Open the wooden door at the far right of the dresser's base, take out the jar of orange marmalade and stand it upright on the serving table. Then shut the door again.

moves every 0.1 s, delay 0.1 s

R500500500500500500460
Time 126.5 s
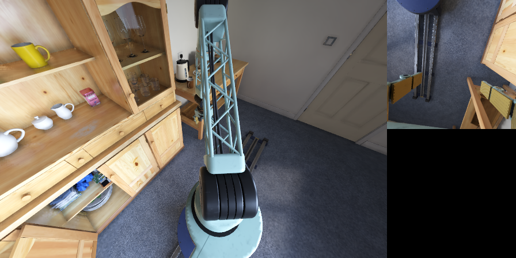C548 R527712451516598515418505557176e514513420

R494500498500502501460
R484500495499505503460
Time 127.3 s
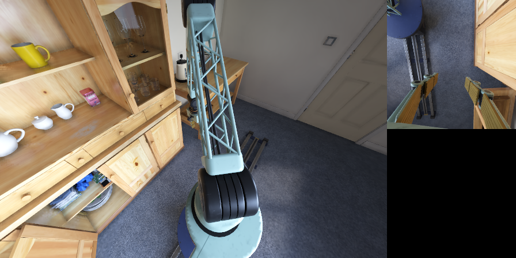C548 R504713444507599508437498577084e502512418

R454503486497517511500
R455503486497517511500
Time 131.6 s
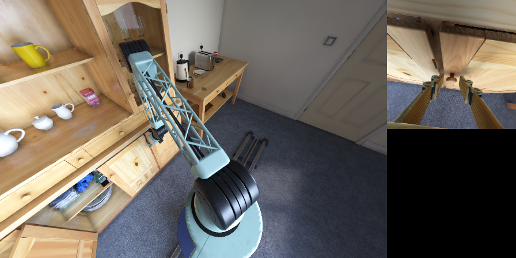C548 R406743429461587531561500579046e433552411

R500500500500500500468
hold
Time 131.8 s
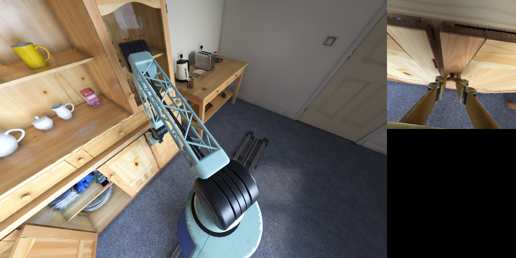C548 R406743429461587531561500579031e433552411

hold
R502500499
R506500497500498500500
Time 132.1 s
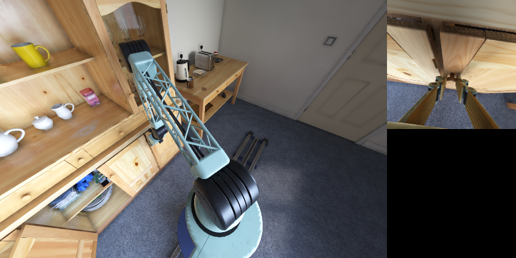C548 R406743429461587531561500579030e433552411

R512500493500496500500
R517500490500495500500
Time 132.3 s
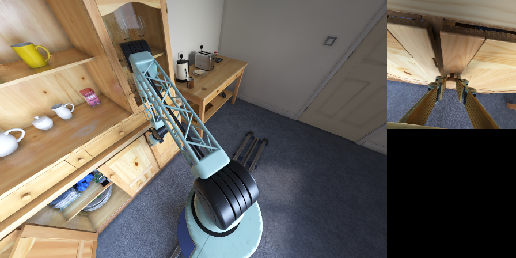C548 R407743428460587530560500580030e434553412

R525500486500493500500
R534500483499490499500
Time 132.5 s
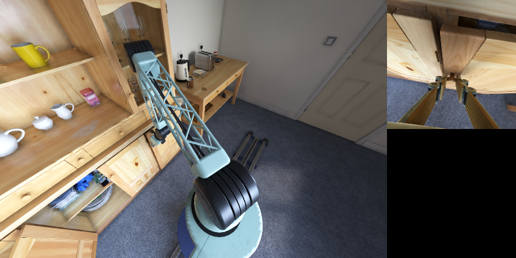C548 R410743426458586528556500583030e437553414

R542500481499488499500
R548500481500487499500
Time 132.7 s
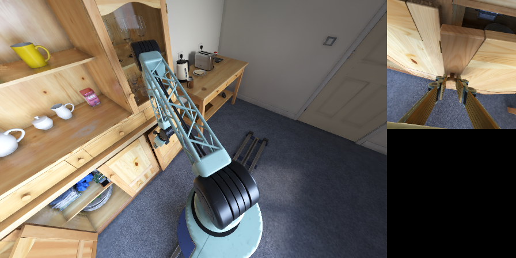C548 R418743422456586524549501587030e443554418

R551500483500487499500
R553500485500487499500
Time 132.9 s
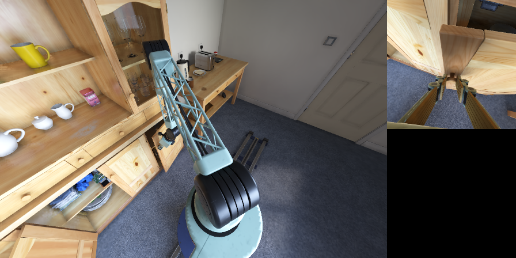C548 R428743417453586519539501592030e454555423

R553500488501487499500
R554500491502487499500
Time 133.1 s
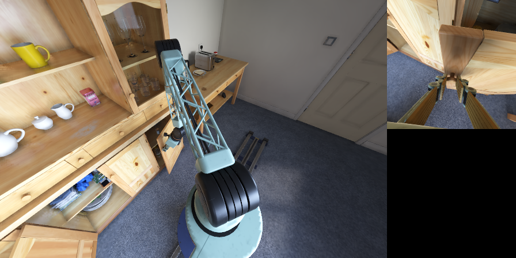C548 R438743414451586513529502596030e467556429

R554500494502487499500
R555500497501487498500
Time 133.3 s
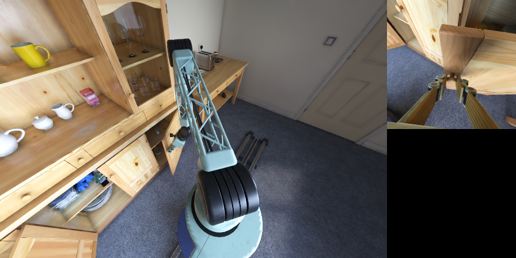C548 R449743412450586508518502598030e481556434

R555500500502488499500
R554500503502488499500
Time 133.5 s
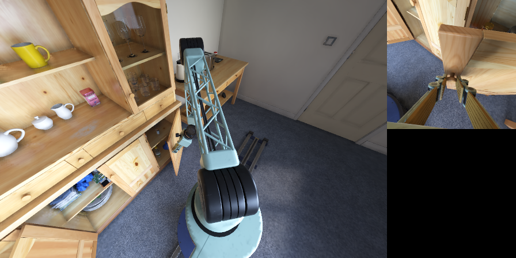C548 R460743411450586501507503600030e495556437

R553500506503488500500
R553500508503488499500
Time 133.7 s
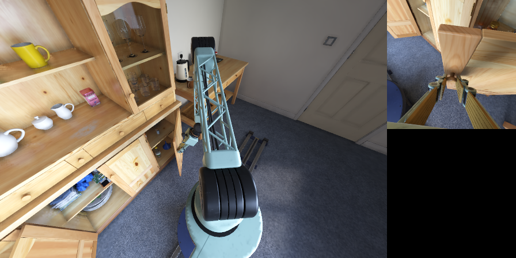C548 R471743411449586495496503600030e509555438

R553500511503489499500
R551500514503489499500
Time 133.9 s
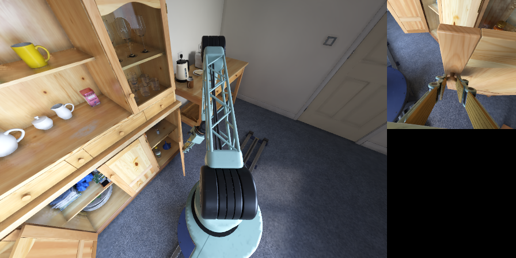C548 R482743413450586489486504599030e522554438

R550500518502488499500
R548500522503487500500
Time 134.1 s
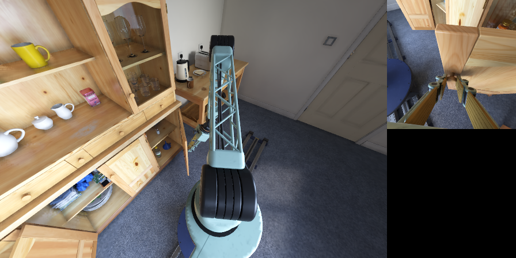C548 R493743416451586484477505597030e533553438

R547500525503487500500
R550499526503487499500
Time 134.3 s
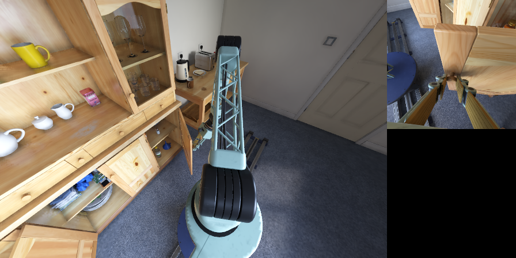C548 R503743419452585477467507594030e541554437

R549499527503488498500
R545499528504488499500
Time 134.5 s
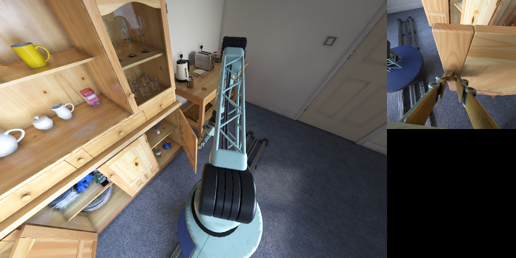C548 R514743424455584470457509590031e548554435

R542499529503489500500
R543498532501488500500
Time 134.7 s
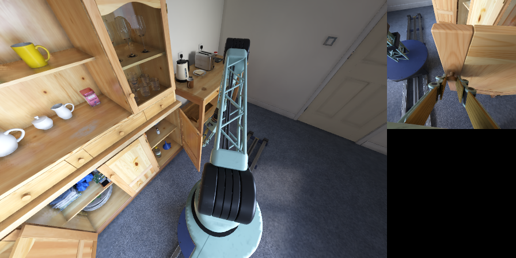C548 R523743430459584466449509585030e552556435

R541498532501488499500
R536498531503488499500
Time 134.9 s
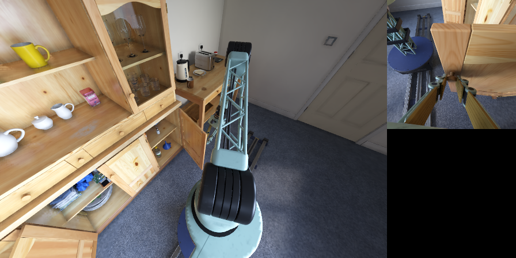C548 R532743436462583459440512579031e555560435

R529498524503490499500
R521498517503494500500
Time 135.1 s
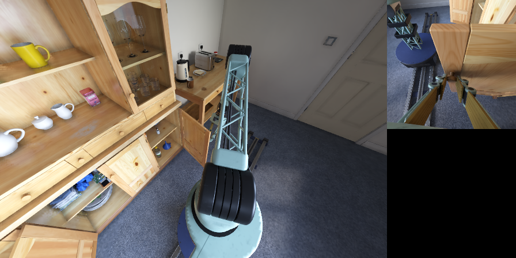C548 R538743443466583456434512574030e557563436

R511498507503498500500
R505498501
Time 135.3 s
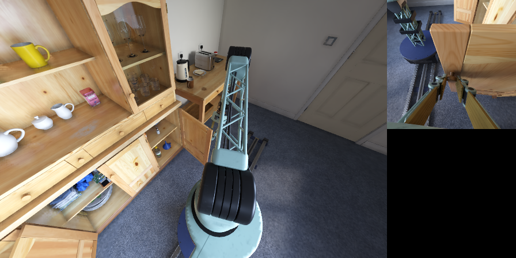C548 R541743446467583456431511572030e557565436

hold
hold
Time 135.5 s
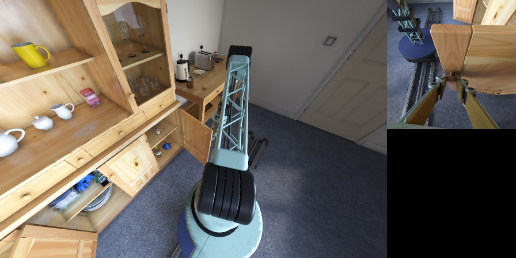C548 R542743447467584458432510572030e558564436

R500500500500500500500
hold
hold
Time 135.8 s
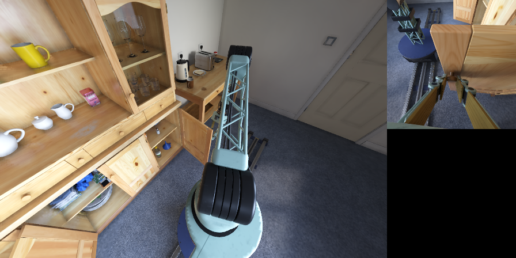C548 R541743447467584457432510572030e558564436

hold
hold
R500500500
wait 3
R500500500500500500531
hold
hold
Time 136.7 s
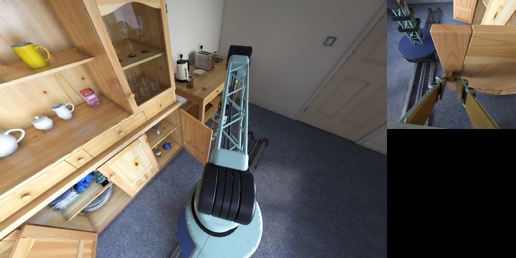C548 R541743447467584457432510572030e558564436

hold
hold
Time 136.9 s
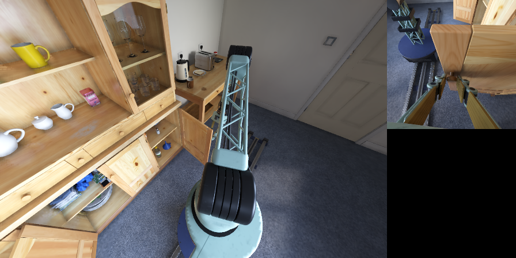C548 R541743447467584457432510572042e558564436

hold
R501499501
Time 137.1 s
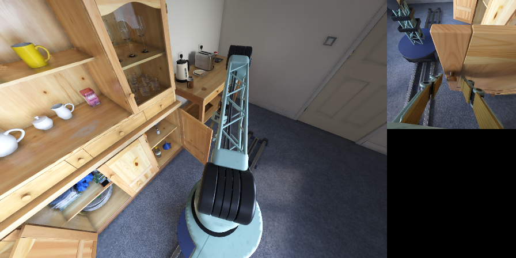C548 R541743447467584457432510572062e558564436

R506492504499500501500
R512483509499501502500
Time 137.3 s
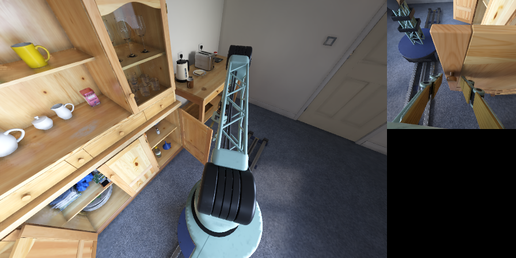C548 R541743447467584457432510572062e558564436

R517471517499502502500
R516462522499503502500
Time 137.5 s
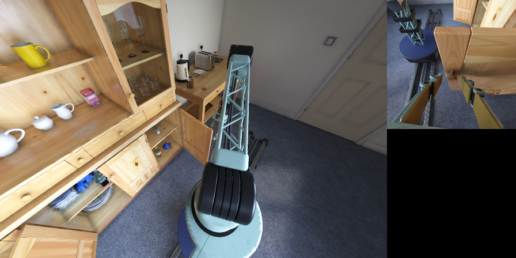C548 R544740448466584457432510572062e559563435

R506454523499503502500
R494451521499502502500
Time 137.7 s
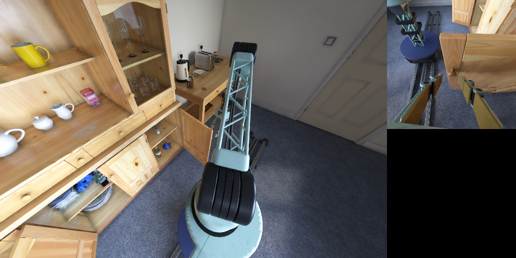C548 R547732453464583458433509574062e562559434

R483449518
R477451516499501501500
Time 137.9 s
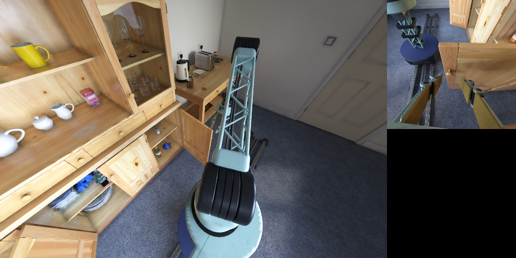C548 R547722457463583458434508575062e561553432

R471453512499502502500
R467455510499503503539
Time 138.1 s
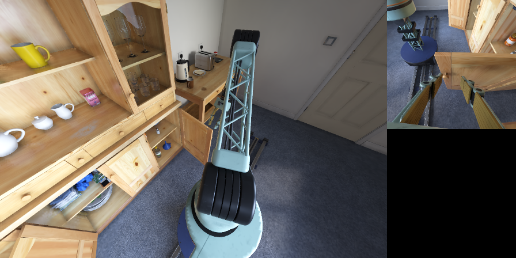C548 R542712461462583458435508575062e558545431

R460460505499505505500
R454467500498508507500
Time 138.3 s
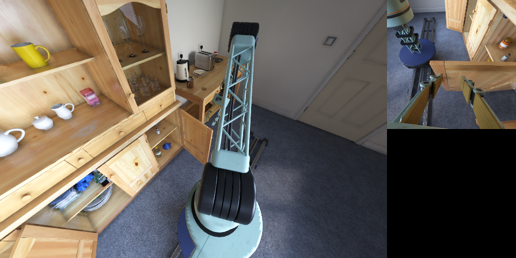C548 R536703463461582459436508577062e554538429

R449477494498511509500
R446484491498513511500
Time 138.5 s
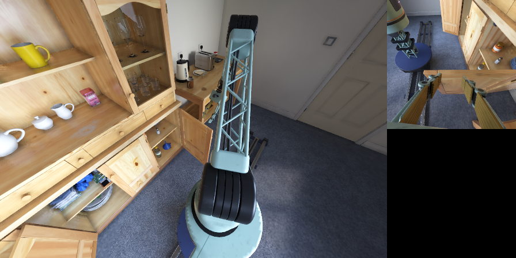C548 R527696463456581461440506580075e550533427

R444492487498515512500
R444497485498516513500
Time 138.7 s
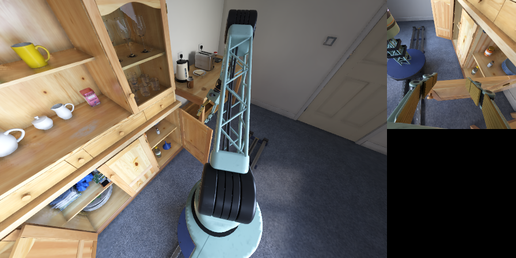C548 R516692462448578464446503584101e547529426

R444502484498516513500
R444505485498515513500
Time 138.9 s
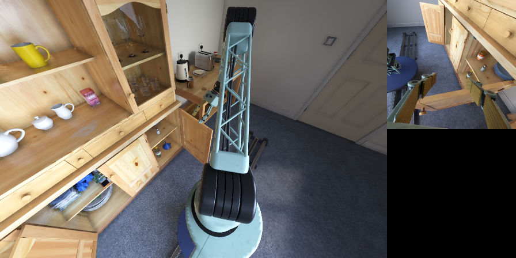C548 R505691459439573469455501590101e545527426

R445510487499515513500
R445514487499515512500
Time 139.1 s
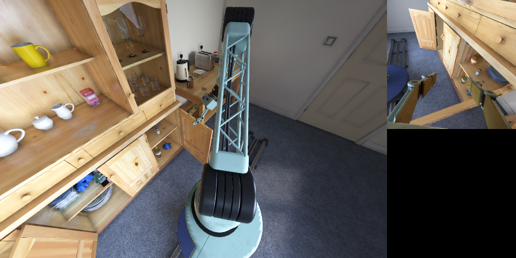C548 R493692456431568475465499594101e543528426

R447519488499514511500
R448522490499513510500
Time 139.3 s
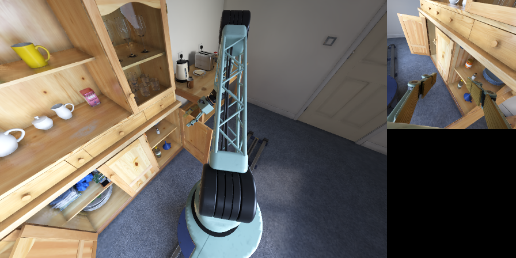C548 R482694453424562482475497597101e541531428

R450527491499512510500
R451530492499512509500
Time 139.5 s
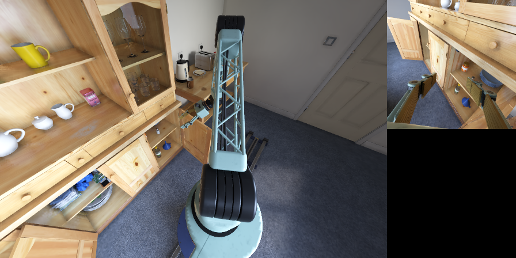C548 R471698452419557488483496598101e537536431

R451532493499511508500
R452533493499511508500
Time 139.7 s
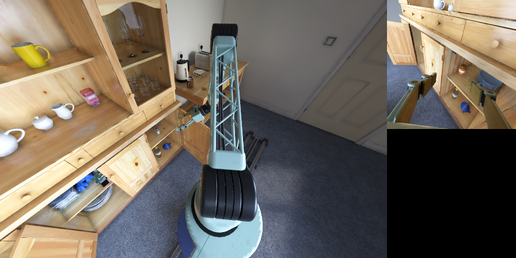C548 R461704450415552494491496600101e532544434

R453534494500511508500
R454535495500511508500
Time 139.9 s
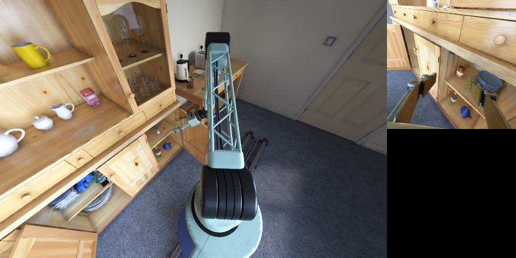C548 R452710449412548500498497600101e525552438

R454537497500510507500
R456539500500509506500
